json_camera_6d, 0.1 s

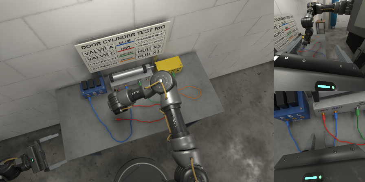R -125 51 1108, -17 -13 98, 93 -35 11, 28. L -337 253 775, 92 -33 22, 34 94 -3, 110. Base. Camera 2052, -1 -35 -94
{"right": {"position": [-0.125, 0.051, 1.108], "rotation": [-0.330, -0.925, -0.186, 0.928, -0.354, 0.114], "gripper": 0.028}, "left": {"position": [-0.337, 0.253, 0.775], "rotation": [0.194, -0.102, -0.976, 0.343, 0.939, -0.030], "gripper": 0.110}, "base": [0.000, 0.000, 0.000]}

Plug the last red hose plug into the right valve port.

{"right": {"position": [-0.120, 0.069, 1.112], "rotation": [-0.458, -0.865, -0.206, 0.854, -0.493, 0.167], "gripper": 0.028}, "left": {"position": [-0.337, 0.253, 0.775], "rotation": [0.194, -0.102, -0.976, 0.343, 0.939, -0.030], "gripper": 0.110}, "base": [0.000, 0.000, 0.000]}
